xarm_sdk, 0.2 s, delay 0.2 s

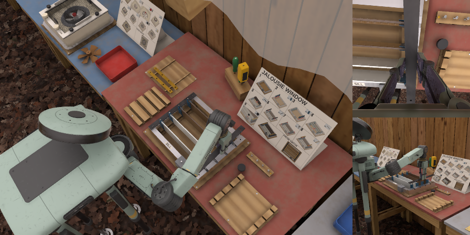R 599 -255 132, 1 1 -100, 7 -100 -1, 26. Base. Camera 140 -767 1520, 25 47 -85, 77 -63 -12
arm.set_servo_cartesian([598.6, -254.7, 131.5, -179.6, -0.4, 4.2])
arm.set_gripper_position(187)
base.move(0.0, 0.0, 0.0)

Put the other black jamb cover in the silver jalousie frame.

arm.set_servo_cartesian([587.5, -267.4, 83.7, -179.9, 0.0, 0.7])
arm.set_gripper_position(124)
